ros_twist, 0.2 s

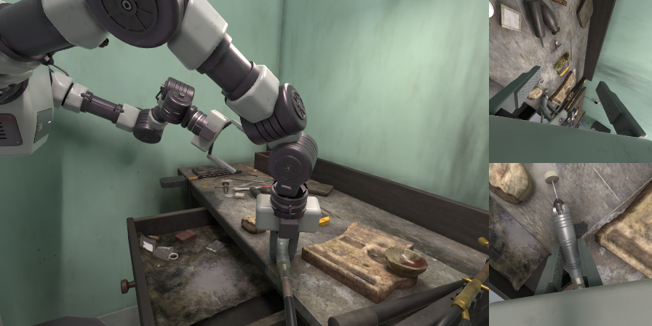R 559 -418 763, 13 23 -97, 87 -50 0, 25. L 600 -150 917, 72 -44 -54, 47 -27 84, 104. Camera 272 -798 1076, 45 86 -25, 89 -45 3

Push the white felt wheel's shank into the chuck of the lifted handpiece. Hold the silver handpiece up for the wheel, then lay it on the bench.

right_twist: {linear: {x: -0.001, y: 0.002, z: -0.001}, angular: {x: 0.00, y: 0.00, z: 0.00}}
right_gripper: {position: 0.000}
left_twist: {linear: {x: 0.000, y: 0.000, z: 0.000}, angular: {x: 0.00, y: 0.00, z: 0.00}}
left_gripper: {position: 0.104}
